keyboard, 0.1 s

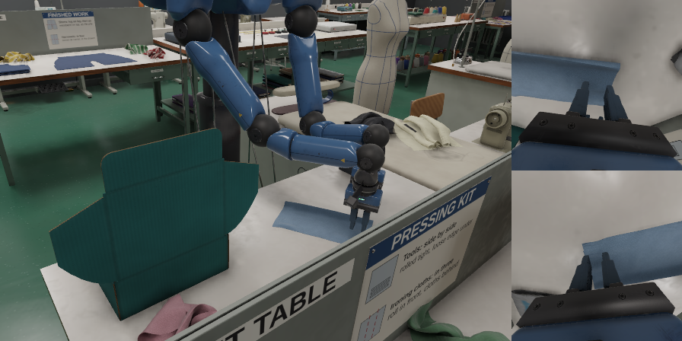R 318 656 935, 3 100 5, -91 0 42, 22. L 351 652 1033, -8 98 -18, 91 0 -41, 30. Base. Camera 724, 1 46 89, 100 -3 0

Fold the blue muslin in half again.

R> a15 r1 w5 q1 l1 z6 L> a13 w6 i1 z3
